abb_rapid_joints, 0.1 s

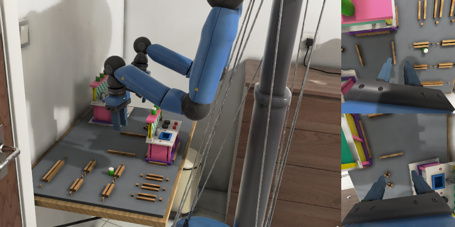R joints -5 -2 113 10 -106 98, 426 -151 922, 6 18 -98, 100 -1 6, 70. L joints -16 2 107 3 -114 1, 410 110 914, -9 -2 -100, 27 96 -5, 34. Torso joints 763. Base. Camera 36 1354 1536, 14 -91 -40, -98 -18 7
T_ROB_R: MoveAbsJ [-4.5,-2.4,113.4,10.3,-106.1,98.1], vmax, fine, tool0;
T_ROB_R: g_MoveTo 70.3;
T_ROB_L: MoveAbsJ [-15.8,2.4,107.1,3.1,-114.1,1.3], vmax, fine, tool0;
T_ROB_L: g_MoveTo 34.3;
Set_torso [763.0];
Set_base [0.0,0.0,0.0];

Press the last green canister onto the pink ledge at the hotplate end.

T_ROB_L: MoveAbsJ [-9.2,5.1,97.6,2.1,-114.1,0.2], vmax, fine, tool0;
T_ROB_L: g_MoveTo 34.9;
Set_base [-0.2,0.0,0.0];
